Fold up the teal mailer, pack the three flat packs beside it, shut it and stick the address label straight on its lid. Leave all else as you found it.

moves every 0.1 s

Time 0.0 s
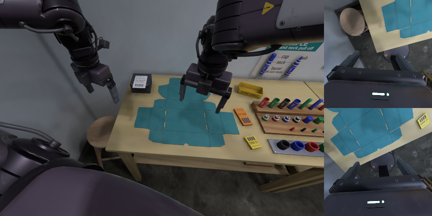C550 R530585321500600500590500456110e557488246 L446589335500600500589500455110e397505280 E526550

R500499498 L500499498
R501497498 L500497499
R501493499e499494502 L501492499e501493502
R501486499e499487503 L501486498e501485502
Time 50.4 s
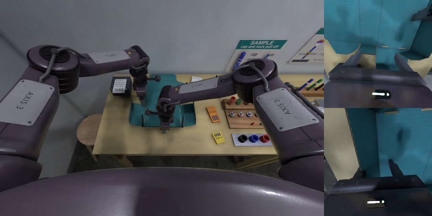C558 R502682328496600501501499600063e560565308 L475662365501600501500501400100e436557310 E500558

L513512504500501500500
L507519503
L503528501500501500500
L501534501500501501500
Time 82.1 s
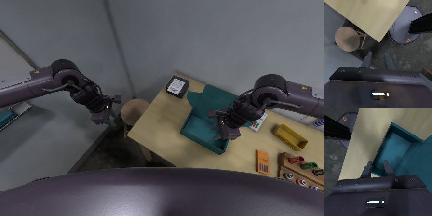C558 R557642301484599500501500600035e625552261 L444642318516599500499500400034e378555273 E500558

hold
R511499495501508500540
R522499490501515500540
R527499488501518501540
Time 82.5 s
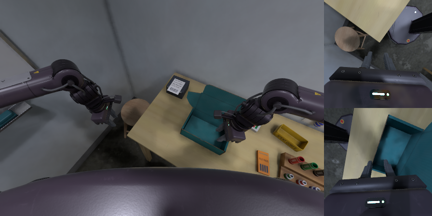C558 R563642299484599503515499599035e628552254 L444642317516599500499500400034e378555272 E500558

R527500488501518501540
R527500489501518500540
R526500490501519500540
R526499490501519500531
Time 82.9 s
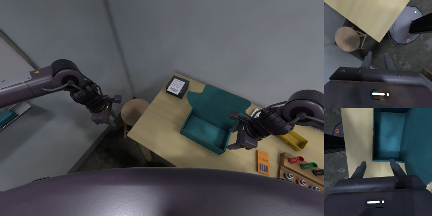C558 R575642295485598509543498590079e630551237 L444642318516599500499500400034e378555273 E500558

R526499489501518500500
R527500489501518500500
R527500489501518500500
R527499490501518501500e494500467
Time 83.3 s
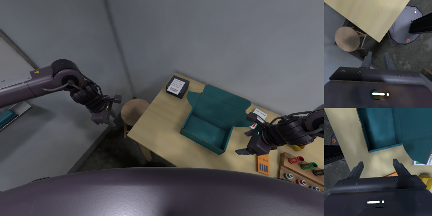C558 R587642290488598514566497575088e629550221 L444642318516599500499500400034e378555273 E500558

R526499489501518501500e492502469
R526499489501518500500e491500473
R527500490501518500500e491499476
R528500493501518500500e493500480
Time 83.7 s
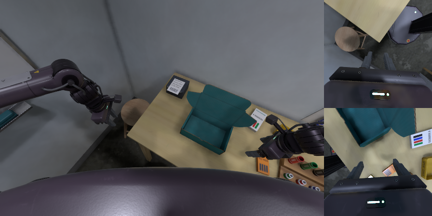C558 R599642286492598519584497554088e625550207 L444642318516599500499500400034e378555273 E500558

R528501497501518500500
R526503505501519500500
R523504512501519500500
R520504519501518500500
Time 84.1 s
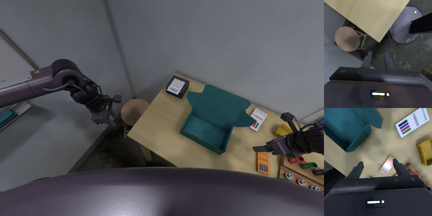C558 R610643290497598522596497528088e624550205 L444642318516599500499500400034e378555273 E500558

R517505522501518500500
R514505523501518500500
R514505523501518500500
R514505523501518500500
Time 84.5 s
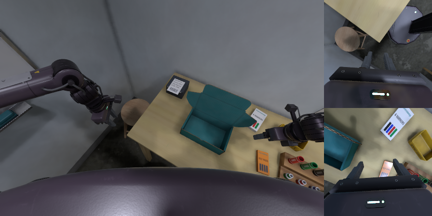C558 R617646300503597523600497500088e627551215 L444642318516599500499500400034e378555273 E500558

R514505523501518500500
R514505523501518500500
R514505523502518500500
R514505523502518500500
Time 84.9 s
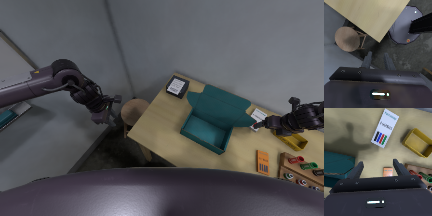C558 R623649311509597523596498472088e630551226 L444642318516599500499500400034e378555273 E500558

R514504523501518501500
R514504523501518501500
R514505523501518500500
R514505522501518500500
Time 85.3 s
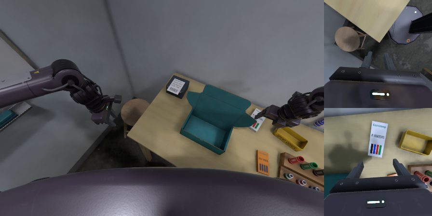C558 R629651320513597521586499450088e630552239 L444642318516599500499500400034e378555273 E500558

R514505522501518500500
R514505523501515500500
R514508524501512500500e494500534
R513515522
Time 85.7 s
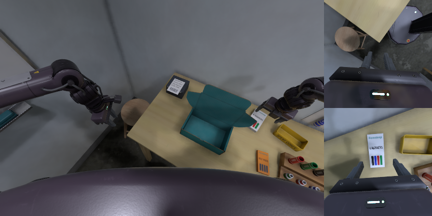C558 R637655332518597518571500430088e628552252 L444642318516599500499500400034e378555273 E500558

R511521519
R506528510500500499500
R502528505
R500517500
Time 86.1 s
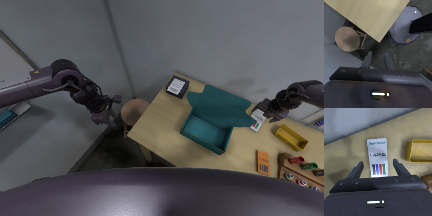C558 R639666336518597518571500430088e624556262 L444642317516599500499500400034e377555272 E500558

R499505499
hold
hold
hold
hold
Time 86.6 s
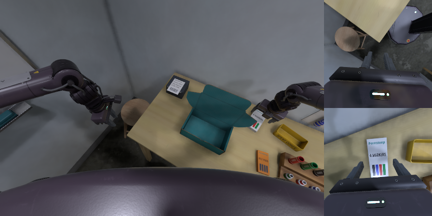C558 R639668337518597518571500430088e624556263 L444642317516599500499500400034e377555272 E500558

R499498499
hold
hold
hold
R499512499
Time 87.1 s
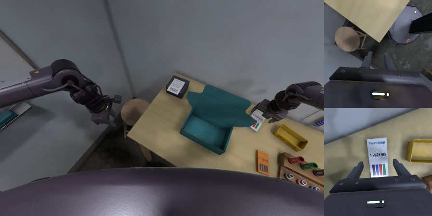C558 R639668337518597518571500430088e624556263 L444642317516599500499500400034e378555273 E500558

R500525499501500500496
R501528499
R500523500
R499513499
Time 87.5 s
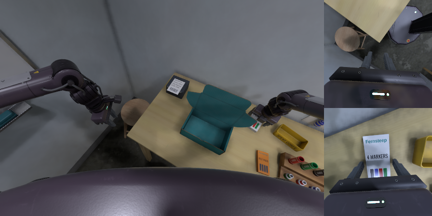C558 R639680337518597519571500430084e621562267 L444642317516599500499500400034e377555272 E500558

R499503499500500500496
R499498499500500500496
R499498499500500500496
R500498499500500500496
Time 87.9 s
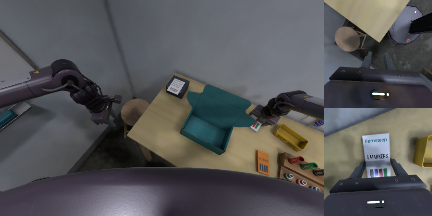C558 R640680337518597519571500430076e621562268 L444642317516599500499500400034e378555273 E500558

R500499499500500500496
R500499499500500500496
R499499499500500500496
R499498499500500500496
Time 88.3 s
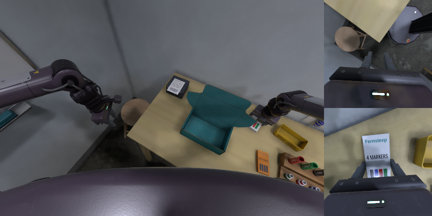C558 R640680337518597518571500430070e621562268 L444642317516599500499500400034e377555272 E500558

R499498499500500500496
hold
R499497499500500500496e498497504
R499487499
R499475499
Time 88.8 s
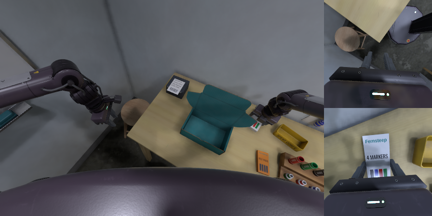C558 R640678337518597518571500430069e621561267 L444642317516599500499500400034e377555272 E500558

R499465497
R498460495500499500500
R496464490500494500500
R494472483500488500500
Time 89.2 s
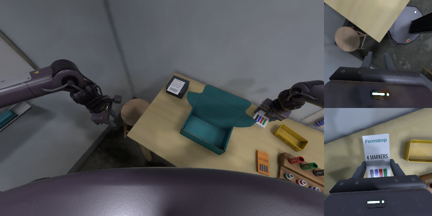C558 R639663335517597519574500433069e626554258 L444642317516599500499500400034e377555272 E500558

R491481475500485500500
R488487470500483500500
R487493467500482500500
R487496465500481500500
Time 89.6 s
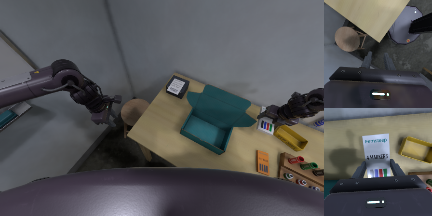C558 R635657324513597522587500451069e630552242 L444642317516599500499500400034e377555273 E500558

R486498464500481500500
R486498464500482500500
R487498465500482500500e496501464
R486498465500482500500
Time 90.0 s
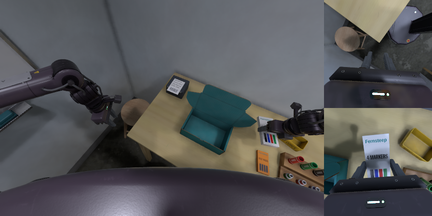C558 R629656307505597525598500481069e629552225 L444642318516599500499500400034e378555273 E500558

R483498466500482500500
R480498467500481500500
R475498473500481500500
R469498479500482500500
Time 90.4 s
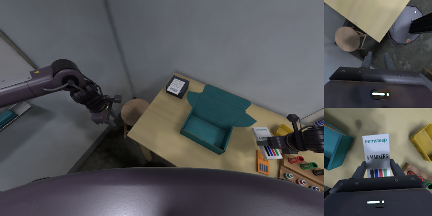C558 R620656294498597526600500509069e626550212 L444642318516599500499500400034e378555273 E500558

R465498486500482500500e499499492
R463499492500482501500e501501500
R462499496500482501500e503500508
R461499497500481500500e504500512
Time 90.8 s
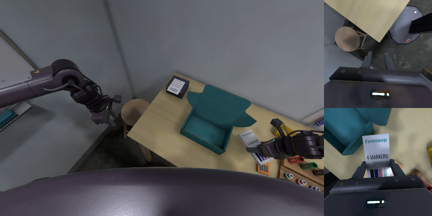C558 R604655290490597524593500536069e626549211 L444642318516599500499500400034e378555273 E500558

R461499501500481500500e506502518
R462499504500482500500
R464499509500482500500
R465499513500481500500
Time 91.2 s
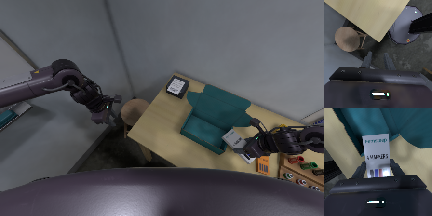C558 R588655293484597521579500561069e629550221 L444642318516599500499500400034e378555273 E500558

R467499517500481500500
R469499520500482500500
R471499522501482500500
R470499522501483500500
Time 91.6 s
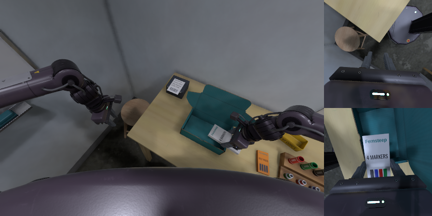C558 R574655301479597515559500581069e630552239 L444642318516599500499500400034e378555273 E500558

R468498525500490500500
R466498527500496500500
R470499524e487501544
R477499519
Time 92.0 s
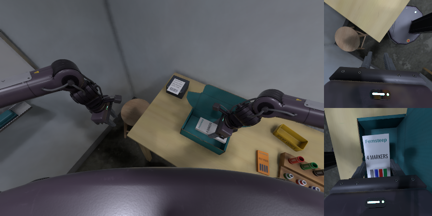C558 R562655311478597513550500587069e626554259 L444642318516599500499500400034e378555273 E500558

R487498510
hold
hold
hold
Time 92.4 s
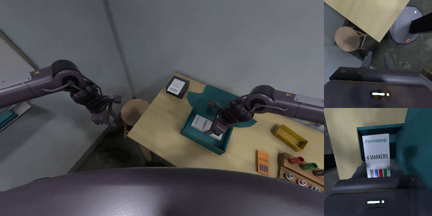C558 R557655315478597513550500586069e624554264 L444642317516599500499500400034e378555273 E500558

hold
hold
R500500500
R501500500
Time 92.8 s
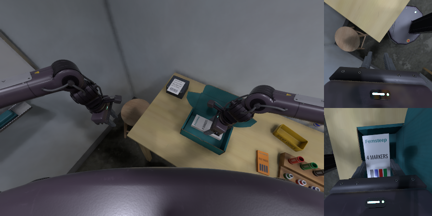C558 R557656315478597513550500586069e624554264 L444642318516599500499500400034e378555273 E500558

hold
hold
hold
R501511499
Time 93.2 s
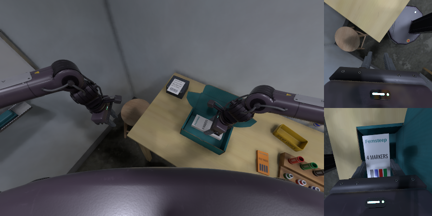C558 R557656316478597513550500586069e624555264 L444642318516599500499500400034e378555273 E500558

R502524500500501500500
R502529500
R502529500
R502530500
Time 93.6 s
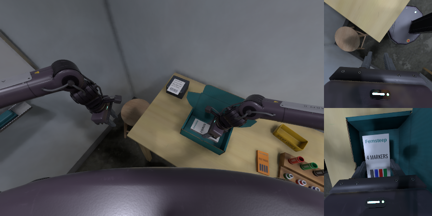C558 R558670316478597513551500586069e622559267 L444642318516599500499500400034e378555273 E500558

R501529500500501500500e492510513
R501524499e492508512
R501518499501500500510
R500510499
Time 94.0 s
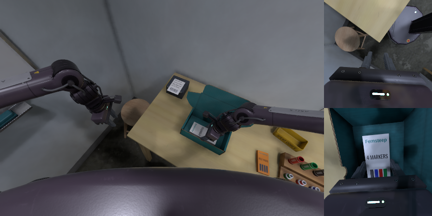C558 R559680316478597513552500586069e620563271 L444642317516599500499500400034e378555272 E500558

R500503499
hold
R500500499
hold
hold
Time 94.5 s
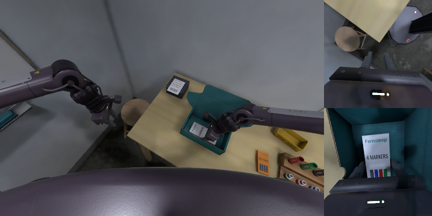C558 R559680316478597514552500586079e619563271 L444642317516599500499500400034e378555273 E500558

hold
R500497499
R500485499
R500472499
R500465499499496499500
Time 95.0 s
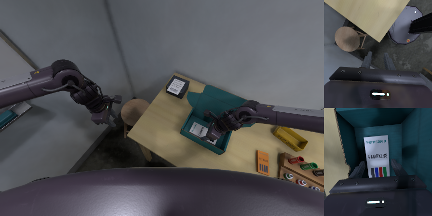C558 R559674316478596514552500586079e621561269 L444642317516599500499500400034e378555272 E500558

R500465498499491498500
R500466496499486497500
R499468494499484497500
R497469490499483497500e501486501
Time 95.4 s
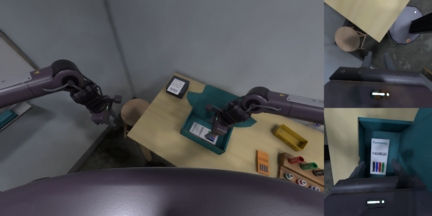C558 R559659315479597509535499594079e623555266 L444642318516599500499500400034e378555273 E500558

R496470485499483497500
R496473481499483496500
R495476478499484497500
R495479479499487498500
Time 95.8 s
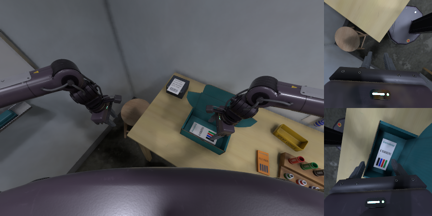C558 R557646307483598502510499600079e624550264 L444642318516599500499500400034e378555273 E500558

R496483482499491498500
R497490489499495499500
hold
R500500499500500500500
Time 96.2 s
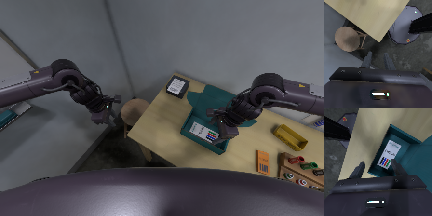C558 R556642303484599500501500600079e625549264 L444642318516599500499500400034e378555273 E500558

hold
B500500499
B500500492
B499500480
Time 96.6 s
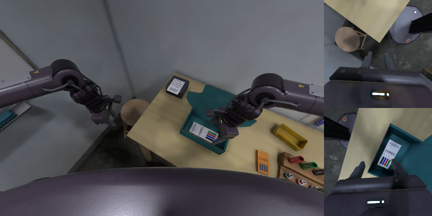C558 R556642302484599500501500600079e625549263 L444642318516599500499500400034e378555273 E500558

B498500465
B497501452
B497501441
B497500434
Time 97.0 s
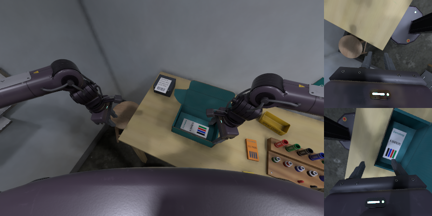C558 R556642302484599500501500600079e625549263 L444642317516599500499500400034e378555272 E500558

R500499499 B497500430
B496501429
B496501430
B497500435
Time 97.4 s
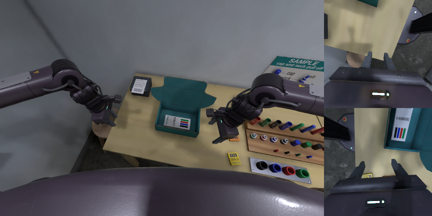C558 R556642302484599500501500600079e624549263 L444642317516599500499500400034e378555272 E500558

B497500442
B497501453
B498501465
B499500479
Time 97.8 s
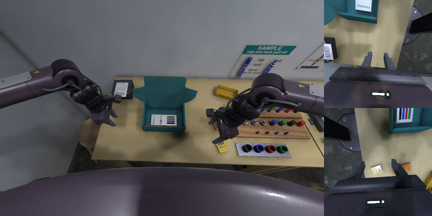C558 R555642303484599500501500600079e624549264 L444642318516599500499500400034e377555273 E500558

hold
hold
R504502506499508499496 B500500500
R509505513499516498500
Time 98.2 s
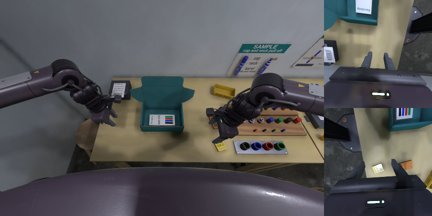C558 R556642304485599500506501600079e624549264 L444642318516599500499500400034e378555273 E500558

R511506516499518498500
R511506516499518499500
R511506516499518499500
R510506516499518498496
